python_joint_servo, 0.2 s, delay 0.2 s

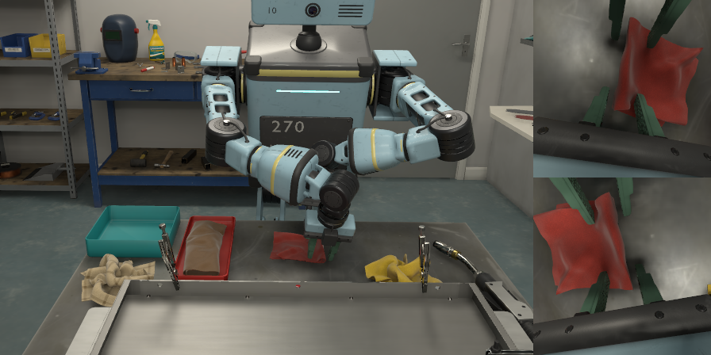R joints 99 -3 -95 60 -85 96 -117, 458 32 18, -33 -13 -93, -5 99 -12, 39. L joints 105 19 -111 127 -133 80 -60, 366 27 20, 38 -10 -92, 3 -99 12, 38. Torso joints 447. Base. Camera 1607 -66 659, -93 -3 -36, -3 100 1
right.servo_j([1.732, -0.058, -1.655, 1.053, -1.478, 1.668, -2.042])
right.gripper.move(0.039)
left.servo_j([1.832, 0.327, -1.931, 2.221, -2.320, 1.402, -1.044])
left.gripper.move(0.038)
torso.move(0.447)
base.move(0.000, 0.000, 0.000)

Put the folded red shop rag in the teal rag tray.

right.servo_j([1.728, -0.062, -1.658, 1.044, -1.481, 1.664, -2.048])
left.servo_j([1.825, 0.328, -1.937, 2.214, -2.329, 1.396, -1.045])
